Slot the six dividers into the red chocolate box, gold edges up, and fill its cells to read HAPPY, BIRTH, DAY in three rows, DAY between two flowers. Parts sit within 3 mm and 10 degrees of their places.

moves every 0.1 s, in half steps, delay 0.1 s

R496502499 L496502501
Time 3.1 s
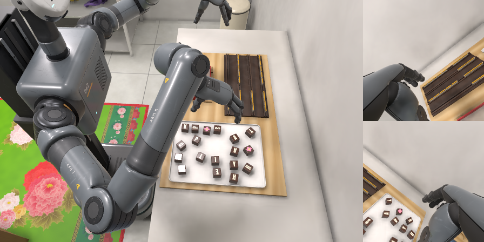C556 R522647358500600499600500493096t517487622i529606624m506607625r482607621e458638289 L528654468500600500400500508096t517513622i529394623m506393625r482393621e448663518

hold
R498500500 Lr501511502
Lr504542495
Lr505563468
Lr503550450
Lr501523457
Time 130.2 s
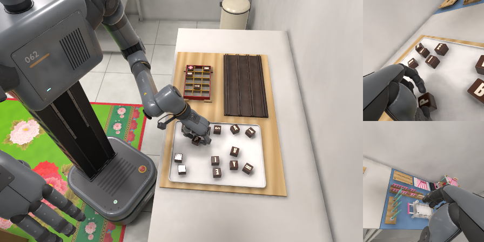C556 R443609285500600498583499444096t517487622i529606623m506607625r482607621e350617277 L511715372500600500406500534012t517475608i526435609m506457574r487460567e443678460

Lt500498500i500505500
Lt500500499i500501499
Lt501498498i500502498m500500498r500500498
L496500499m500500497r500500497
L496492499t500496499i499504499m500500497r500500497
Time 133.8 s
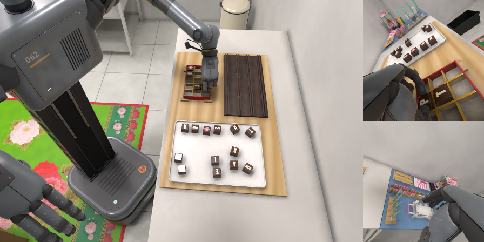C556 R443609285500600498583499444096t517487622i529606623m506607625r482607621e350617276 L523715438499600498491502600012t517474608i525436610m506455567r487459560e450633505

hold
Lt501499499i500504498
Lt500499500i500501500
L496500499t500501500i500499500
Lt500502500i500498500
Lt500503500i500497500
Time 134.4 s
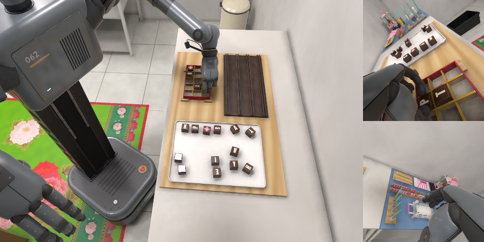C556 R443609285500600498583499444096t517487622i529606623m506607625r482607621e350617276 L523715438499600497492502600012t517475608i525436610m506455567r487459560e450634505

L496494501t500506500i501493499m500501503r500500502
L496486499i501493499m500501505r500501504
L492474492500504500500t500502499m500500506r500501505
L487468480500512500500
L479476453502524500500m500500503r500500502
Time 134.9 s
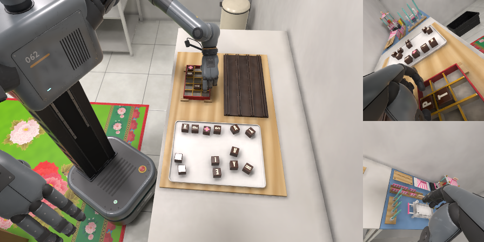C556 R444609285500600498583499444096t517487622i529606623m506607625r482607621e350617276 L522711437499600497494503600022t517480608i526428609m506456573r487460565e450632506

L470486429502538500500
L466494413502548500500r500500501
L463500406500552500500
L462500404500552500500
L462500402500552500500
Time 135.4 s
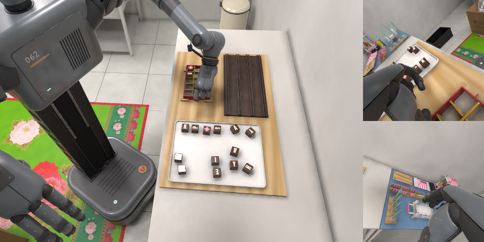C556 R444609285500600498583499444096t517487622i529606623m506607625r482607621e350617276 L515708415499600498534502594021t517480607i526428609m506456575r487460566e465637497

L462500402500552498500
L462500402500552498500
L461500400500552500500
L461500400500552500500
L461500400500552498500
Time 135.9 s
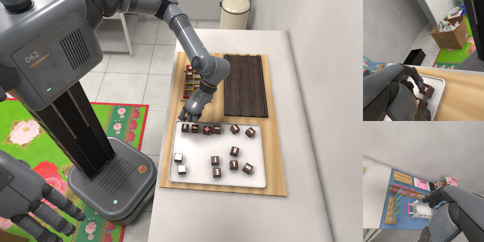C556 R444609285500600498583499444096t517487622i529606623m506607625r482607621e350617276 L505708389499600499575501566021t517480607i526428609m506456575r487460566e481649476

L461498400500552498500
L461498400500552500500
L462500404500552500500
L466502411500548498500
L468504421500540498500
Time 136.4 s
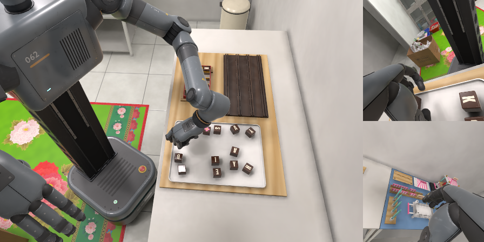C556 R444609285500600498583499444096t517487622i529606623m506607625r482607621e350617276 L495708363499600500598501522021t517480607i526428609m506456575r487460566e491654444

L478508447500526500500
L486512474500514500500
L494512493
L496508499
L498504500
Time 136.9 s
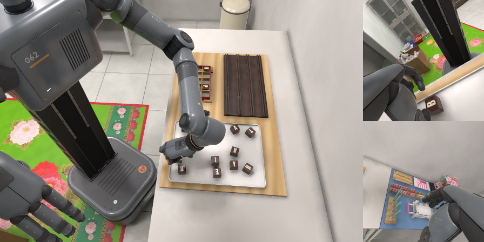C556 R443609285500600498583499444096t517487622i529606623m506607625r482607621e350617276 L492710353499600500600501505021t517480607i526428609m506456575r487460566e491654434

hold
hold
hold
L497504503
L495508507
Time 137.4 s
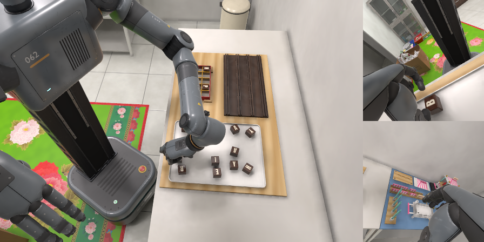C556 R443609285500600498583499444096t517487622i529606623m506607625r482607621e350617276 L492711353500600500600500505021t517480607i526428609m506456575r487460566e491654434

L495514507
L495518505500502498500
L497516503
L496512501
hold
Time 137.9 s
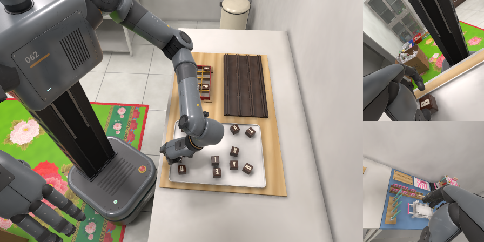C556 R444609285500600498583499444096t517487622i529606623m506607625r482607621e350617276 L492714354500600500600500504021t517480607i526428609m506456575r487460566e490655435

hold
L498500500
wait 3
Lt500495500i500505500
hold
Li500505500
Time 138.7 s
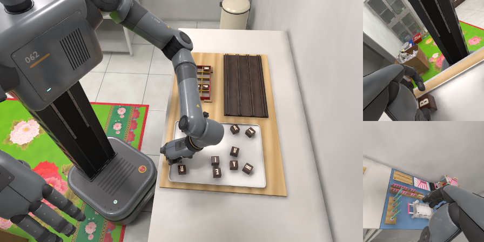C556 R443609285500600498583499444096t517487622i529606623m506607625r482607621e350617276 L492715354500600500600500504016t517476607i526431609m506456575r487460566e490655435

Lt500498500i500505500
Li500505500
Lt500498500i500505500
Lt500497500i500505500
Lt500499499i500502499
Lt501498499i500502498m500500497r500500497
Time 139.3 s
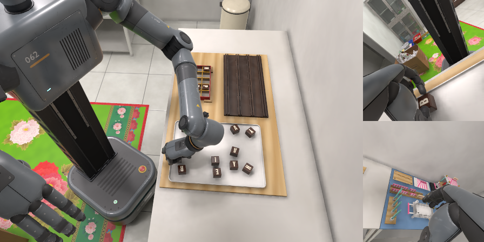C556 R443609285500600498583499444096t517487622i529606623m506607625r482607621e350617276 L492714354500600500600500504012t517475608i525437610m506456575r487460566e490655435

hold
L496498501t501496499i500505498m500500497r500500497
L496490501m500500497r500500497
L496478501
L498460500500498500500m500500497r500499498
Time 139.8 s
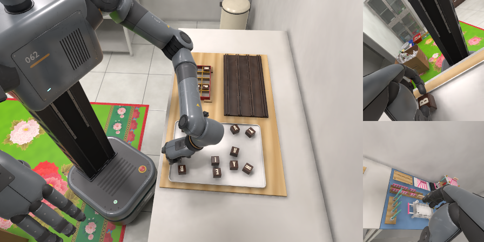C556 R444609285500600498583499444096t517487622i529606623m506607625r482607621e350617276 L492713355500600500600500504011t517474608i525436609m506456570r487460562e490655435

L502458516500492500500
L505470540500484500500
L511484567500474500500
L516494591500464500500m500499499r500499499
L519500604500458500500
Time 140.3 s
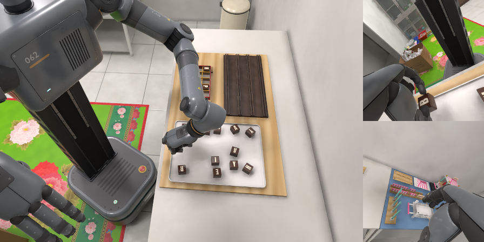C556 R443609284500600498583499444096t517487622i529606623m506607625r482607621e350617276 L494705365500600499598500520011t517474608i525437609m506456568r487459561e490653453

L520502608500456500500
L519502606502456500500e464458615
L519502604502456500500
L521500606502456500500
L519500606500456500500
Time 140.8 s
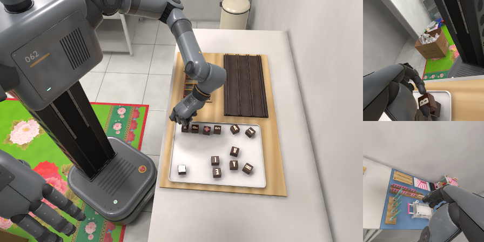C556 R444609285500600498583499444096t517487622i529606623m506607625r482607621e349617277 L501705397500600499579500562012t517474608i525437609m506455567r487458560e477641485

L519502606500458500500
L519504606502458500500
L520502608502456500500
L518502609502456502500
L516502609502456502500
